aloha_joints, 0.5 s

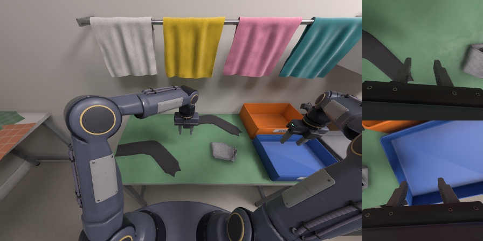R joints 18 13 -20 80 -11 75 -26, 381 -513 153, 0 0 -100, -17 -98 0, 60. L joints -30 39 9 81 -23 74 45, 457 -25 132, 0 0 -100, -1 -100 0, 44. Torso joints 386. Base. Head 0 45. Camera 54 -1 622, 71 0 -71, 0 -100 0
[-0.518, 0.682, 0.158, 1.408, -0.394, 1.299, 0.792, 0.40, 0.314, 0.232, -0.356, 1.403, -0.201, 1.310, -0.447, 0.54, 0.386, 0.000, 0.000, 0.000, 0.001, 0.786]

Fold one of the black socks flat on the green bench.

[-0.514, 0.700, 0.143, 1.384, -0.407, 1.279, 0.800, 0.40, 0.235, 0.189, -0.338, 1.491, -0.234, 1.263, -0.295, 0.51, 0.386, 0.000, 0.000, 0.000, 0.002, 0.786]
